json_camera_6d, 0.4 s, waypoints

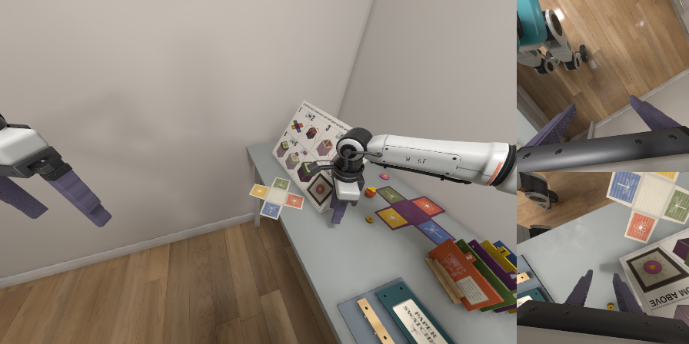R 248 132 558, 12 75 65, 21 -66 72, 48. L -355 78 321, 0 76 65, -99 -8 10, 128. Base. Camera 1317, 0 -76 -65
{"right": {"position": [0.248, 0.132, 0.558], "rotation": [-0.971, -0.052, 0.235, 0.210, -0.658, 0.723], "gripper": 0.048}, "left": {"position": [-0.355, 0.078, 0.321], "rotation": [-0.127, 0.650, -0.750, -0.992, -0.082, 0.097], "gripper": 0.128}, "base": [0.000, 0.000, 0.000]}

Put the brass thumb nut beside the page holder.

{"right": {"position": [0.333, 0.134, 0.557], "rotation": [-0.968, 0.014, 0.252, 0.183, -0.645, 0.742], "gripper": 0.048}, "left": {"position": [-0.355, 0.078, 0.321], "rotation": [-0.127, 0.650, -0.750, -0.992, -0.083, 0.096], "gripper": 0.128}, "base": [0.000, 0.000, 0.000]}
